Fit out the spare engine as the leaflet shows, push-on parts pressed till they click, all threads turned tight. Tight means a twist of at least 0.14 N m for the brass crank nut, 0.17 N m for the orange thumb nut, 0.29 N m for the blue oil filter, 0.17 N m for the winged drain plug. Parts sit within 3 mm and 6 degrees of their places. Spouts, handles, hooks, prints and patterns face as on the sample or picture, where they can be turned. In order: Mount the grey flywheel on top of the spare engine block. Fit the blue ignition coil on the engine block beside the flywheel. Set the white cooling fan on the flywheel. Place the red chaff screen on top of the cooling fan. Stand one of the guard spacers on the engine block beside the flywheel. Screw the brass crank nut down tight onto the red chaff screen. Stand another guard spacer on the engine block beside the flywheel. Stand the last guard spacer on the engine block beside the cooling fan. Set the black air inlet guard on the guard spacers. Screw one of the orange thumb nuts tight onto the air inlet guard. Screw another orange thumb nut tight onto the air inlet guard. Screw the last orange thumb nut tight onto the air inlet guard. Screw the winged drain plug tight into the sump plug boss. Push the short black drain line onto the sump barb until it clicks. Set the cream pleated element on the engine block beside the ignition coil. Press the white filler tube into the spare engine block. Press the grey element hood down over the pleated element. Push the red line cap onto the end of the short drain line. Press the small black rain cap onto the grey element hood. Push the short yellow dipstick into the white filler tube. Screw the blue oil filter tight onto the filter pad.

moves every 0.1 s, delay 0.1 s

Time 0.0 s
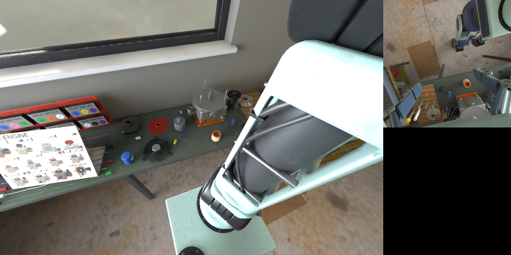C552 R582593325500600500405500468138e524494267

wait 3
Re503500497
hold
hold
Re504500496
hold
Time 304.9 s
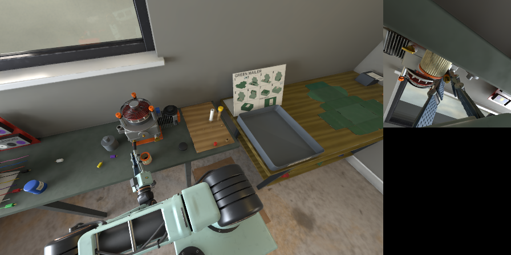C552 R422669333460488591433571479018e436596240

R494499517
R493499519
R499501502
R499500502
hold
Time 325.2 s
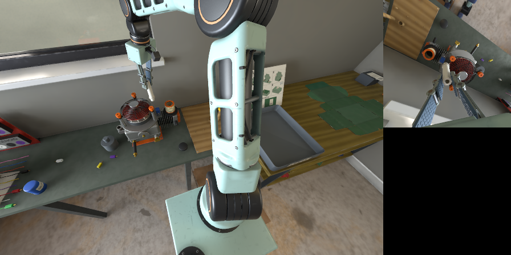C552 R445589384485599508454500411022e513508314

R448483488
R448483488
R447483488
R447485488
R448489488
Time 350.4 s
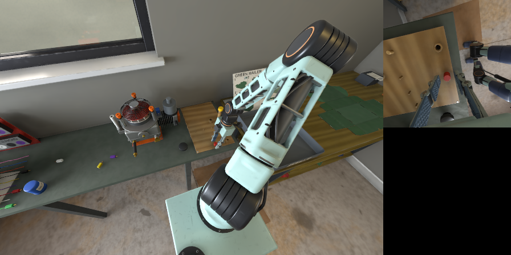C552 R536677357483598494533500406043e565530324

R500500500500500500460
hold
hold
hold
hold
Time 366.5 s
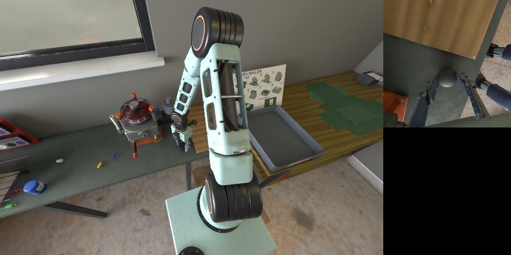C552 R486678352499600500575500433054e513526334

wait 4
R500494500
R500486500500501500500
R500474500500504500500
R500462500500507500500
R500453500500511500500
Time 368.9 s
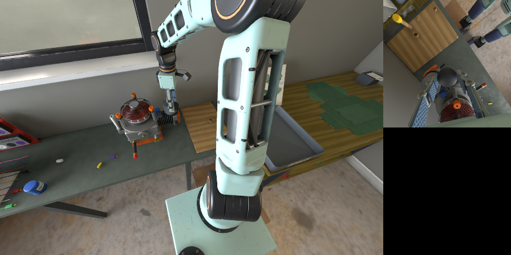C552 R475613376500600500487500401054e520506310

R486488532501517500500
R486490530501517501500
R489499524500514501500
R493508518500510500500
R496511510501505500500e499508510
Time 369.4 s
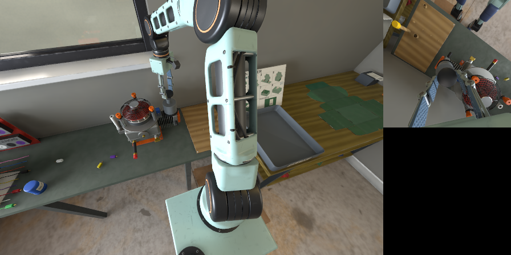C552 R468608392500600499457499410054e514513321

R498510503
hold
R500502500
hold
hold
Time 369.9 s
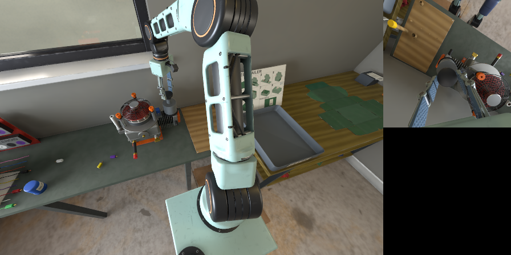C552 R467612395500600500453500412054e513516324

hold
R500502499
R501504499
R501506500
R501506500
R500506499
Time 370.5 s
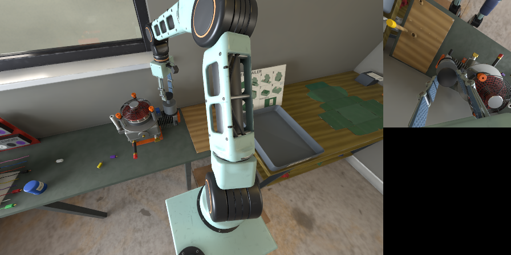C552 R467614395500600500453500412054e513516325

R500505499
R500505500
R500505500
R500503500
R500501500
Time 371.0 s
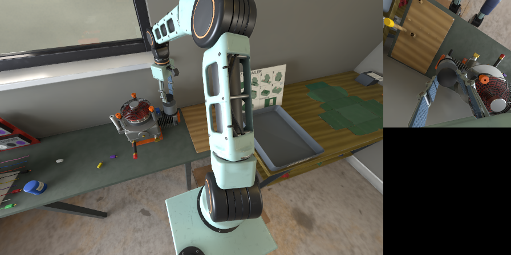C552 R467617394500600500453500412054e513517325

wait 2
R500501500
R500503500
R500505500
R500507500
R500510500
R500511500
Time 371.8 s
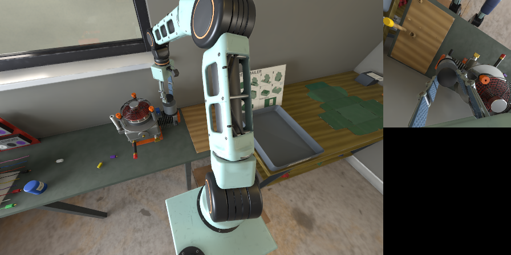C552 R467617395499600501453500412054e513517326

R500514500
R500516500
R500519500
R500521500
R500523500
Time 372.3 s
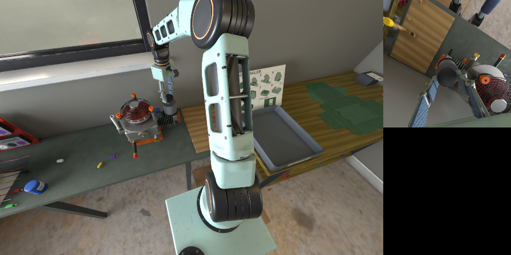C552 R466617395499600501453500412054e512517327

R499502503
hold
hold
hold
hold
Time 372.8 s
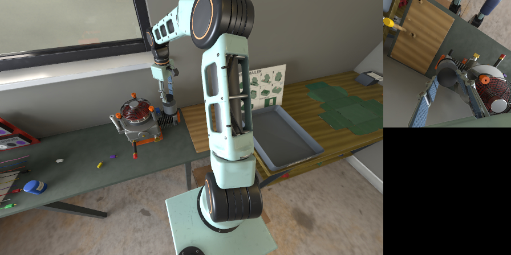C552 R467617395500600500453500412054e513517326

hold
R499501502
R499500502
hold
hold
R500500500500500500500
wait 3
R500500500500500500516
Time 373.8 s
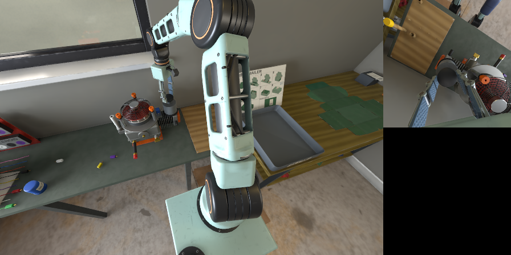C552 R467617394500600500453500412054e513517326

hold
hold
hold
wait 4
R500500501
R500500501501500501500
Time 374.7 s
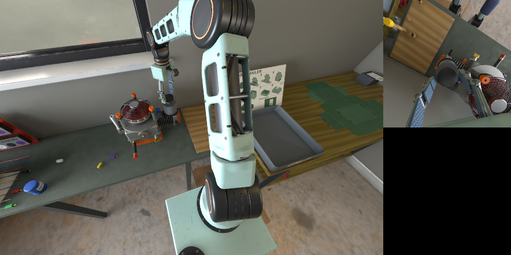C552 R467617394500600500453500412070e513517326

hold
R500500500
hold
hold
R499495501
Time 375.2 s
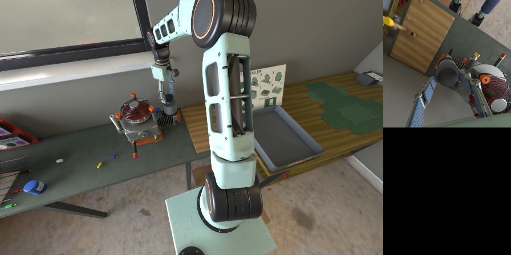C552 R467617395499600501453500412070e513517325

R499487502500500500487
R499474502
R501463501
R516472503
R535492506
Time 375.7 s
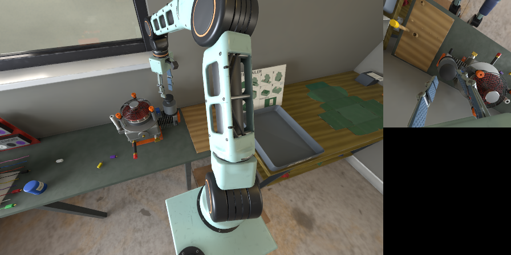C552 R467605396499600501454500411057e514514322

R547510509499500500500
R551519509
R551523509
R551523509
R550523509500499499500
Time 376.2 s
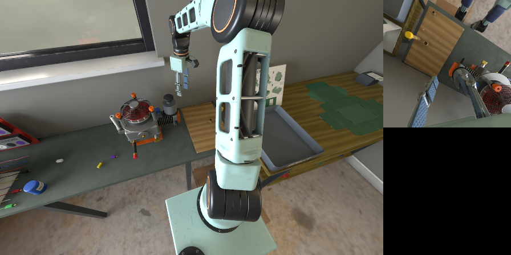C552 R493612400499600500454500411057e525514323

R550523509
R550522508
R550522508
R550522509
R549523509e524515510
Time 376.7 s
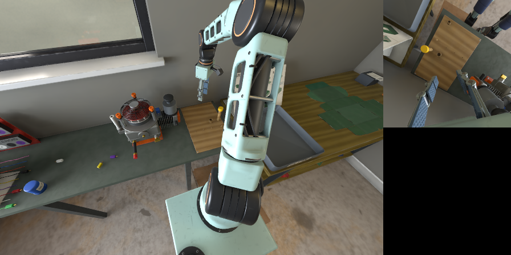C552 R518623404499600500454500411057e534518326

R550523509500500499500
R547521508
R536522506
R525524504500500500500
R513521503
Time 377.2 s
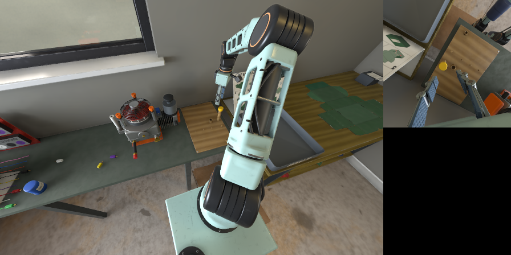C552 R542635409500600500454500411057e546526331

R504514502
R500507500
hold
R500500500
hold
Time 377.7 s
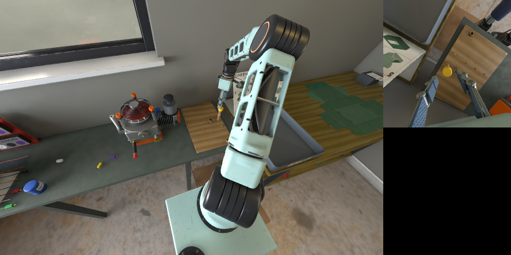C552 R546642410499600500455499411057e548529333

hold
R500505499
R501511499
R501518498
R501523499
R500520499
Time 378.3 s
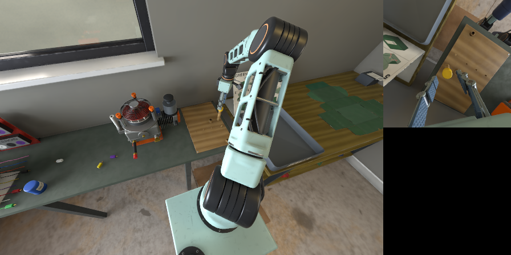C552 R546647409500600500455499411057e548531334

R500514500
R500507500
hold
hold
hold
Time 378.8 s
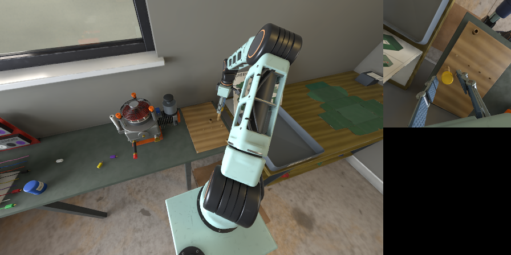C552 R546653409500600500455499411057e549534336

R500500500500500500460
R500500500500500500460
R500500500500500500460
R500500500500500500460
R500500500500500500463
hold
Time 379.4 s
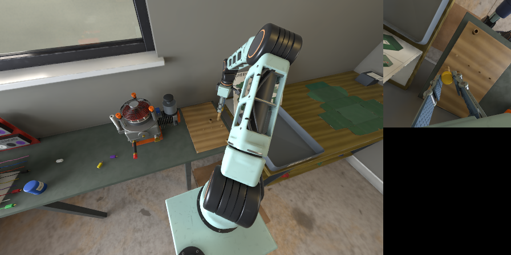C552 R546653409500600500455499411032e548534336

hold
hold
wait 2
R500494500
R500486500
R500473500
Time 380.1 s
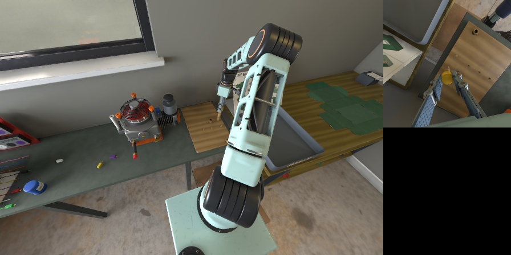C552 R546652409500600500455500411031e548533335

R500462500
R500453500
R500448500
R497446501
R494446501
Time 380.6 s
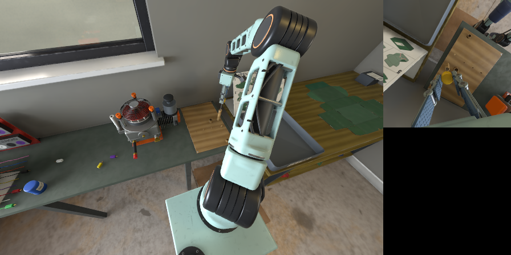C552 R546631409500600500455500411031e546525329

R491448501
R490448502
R489447503
R489449502
R489450502
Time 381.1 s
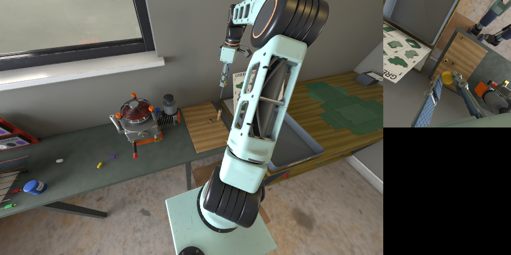C552 R542602410500600500455500411031e542517323

R490452502500501500500
R491460502
R493469502
R495479501
R498488501
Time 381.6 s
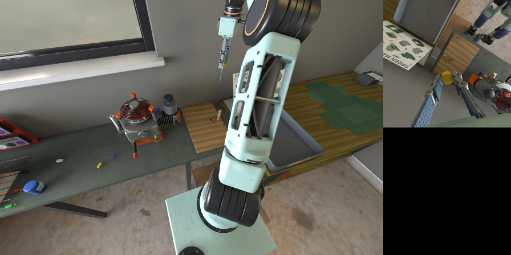C552 R537578411500600500454500411031e537516323

R500495501
R500499500
hold
hold
hold
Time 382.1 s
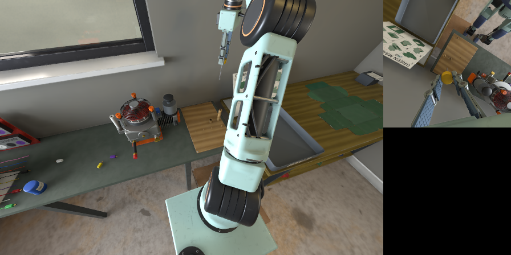C552 R536575411500600500454500411031e537517324

R500500501 B500501500
B500503500
B500506500
B500509500
B501511500
B501514500
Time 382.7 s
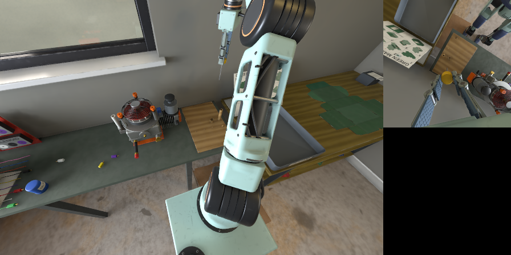C552 R536575411500600500454500411031e536517324

B501516500
B500518500
B500520500
B501522500
B501525500
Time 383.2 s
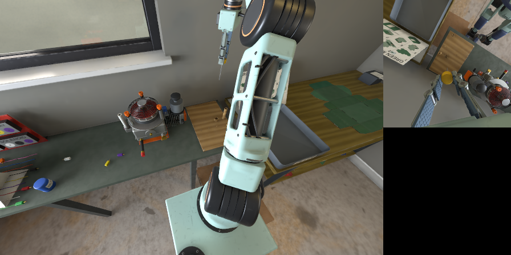C552 R536575411500600500454500411031e536517324

B501527500
B501528500
B501529500
B501531500
B501533499
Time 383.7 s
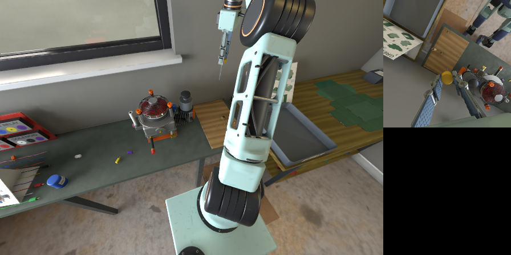C552 R536575411500600500454500411031e537517324

B501534499
B501536500
B501537500
B501538500
B501538500
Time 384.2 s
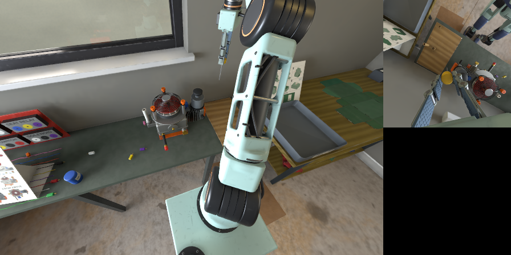C552 R536575411500600500454500411031e536517324

B502540500
B502540500
B501540500
B501539500
B501540500
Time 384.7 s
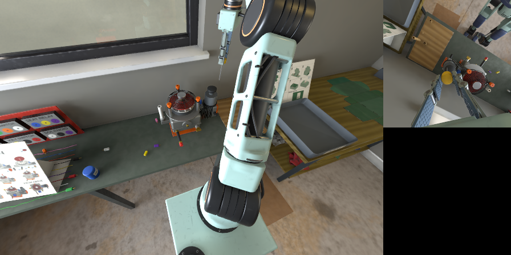C552 R536575411500600500454500411031e537517324

B502540500
B502540500
B501540500
B501539500
B501538499
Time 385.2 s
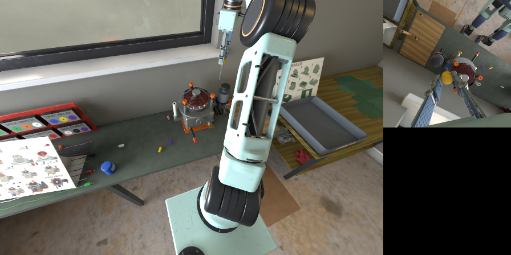C552 R536575411500600500454500411031e537517324

B501537499
B501536500
B501534500
B501533500
B501531500
